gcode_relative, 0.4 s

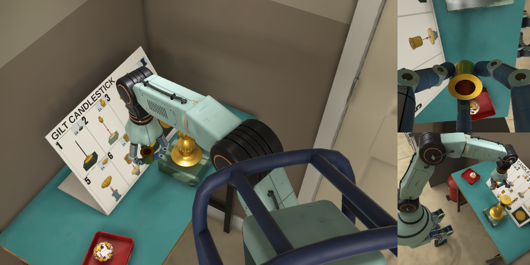R 472 -166 179, 0 0 -100, -78 63 0, 29, tips 0 -21 146, 20 12 146, -20 12 147. Base. Camera 1 430 1144, 30 -57 -76, -89 -47 0

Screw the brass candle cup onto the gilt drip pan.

G91 G1 X-6.8 Y-20.8 Z87.8 A0.0 B0.1 C-5.7 S14.3
